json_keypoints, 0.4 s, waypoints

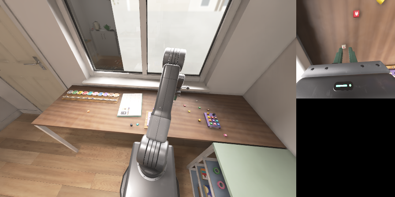R 635 -188 58, -1 0 -100, -100 -1 1, 19. Base. Camera -85 7 739, 71 7 -70, 10 -100 0
{"arm": {"points": [636.2, -188.0, 177.6, 654.9, -187.9, 57.5, 616.0, -188.2, 57.8]}, "base": [0.0, 0.0, 0.000]}

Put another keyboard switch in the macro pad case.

{"arm": {"points": [642.8, -186.3, 167.9, 662.0, -186.1, 47.9, 623.1, -186.5, 48.0]}}
